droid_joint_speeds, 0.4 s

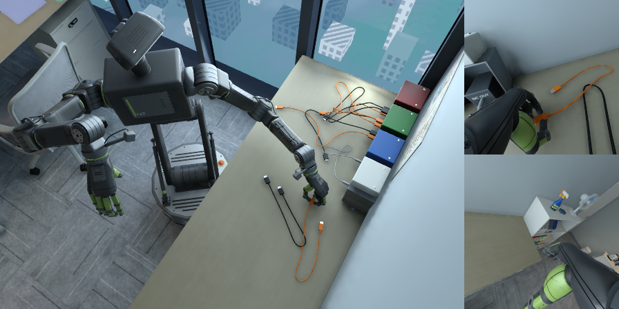R joints 123 19 -77 80 -96 101 -120, 501 -49 525, 0 0 -100, 100 0 0, 96, tips 15 -12 123, 21 106 124, 4 106 125, -13 107 122, -28 104 102. L joints -4 37 29 83 40 -53 33, 439 584 18, 36 -28 -89, -61 -79 1, 4, tips 19 -32 107, 19 -59 108, 7 -44 64, -10 -41 58, -21 -40 52. Torso joints 475. Base. Camera 924 322 1526, -45 -3 -89, 10 99 -8

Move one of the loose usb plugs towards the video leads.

[0.00, 0.00, 0.00, 0.00, 0.00, 0.00, 0.00, 0.00, 0.000, 0.000, 0.000, 0.000, 0.000, 0.000, 0.000, 0.000, 0.000, 0.000, 0.000, 0.000, 0.000, 0.000, 0.000, -0.23, 0.25, 0.09, -0.15, 1.00, -0.09, -1.04, 1.00, 0.000, 0.000, 0.000, 0.000, 0.000, 0.000, 0.000, -0.001, -0.002, -0.001, -0.005, -0.006, 0.000, -0.001, -0.002, 0.000, 0.000, 0.000, 0.000]
